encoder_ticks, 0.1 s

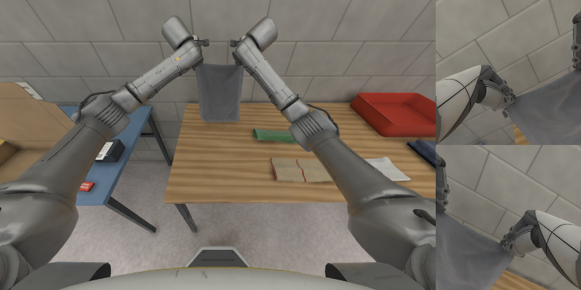R joints 68 22 -29 76 19 -71 46, 885 -98 382, 40 14 -90, 91 -3 40, 0, tips 18 47 133, 26 53 135, 4 55 137, -11 51 131. L joints 73 31 -46 77 27 -66 58, 886 88 384, 40 -14 -90, -91 -3 -41, 0, tips 18 -49 134, 25 -56 136, 6 -59 135, -11 -51 131. Torso joints 745. Base. Head 0 49. Camera 137 0 641, 66 0 -75, 0 -100 0
2816,2299,1715,2914,2260,1242,2571,0,18,47,133,26,53,135,4,55,137,-11,51,131,2878,2397,1529,2926,2360,1300,2713,0,18,-49,134,25,-56,136,6,-59,135,-11,-51,131,745,0,0,2048,2049,2601

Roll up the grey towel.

2805,2300,1717,2927,2262,1231,2571,0,22,78,117,19,32,125,5,41,129,-11,52,131,2865,2400,1530,2943,2365,1294,2712,0,22,-80,116,21,-36,126,6,-49,130,-11,-52,131,745,0,0,2048,2048,2601
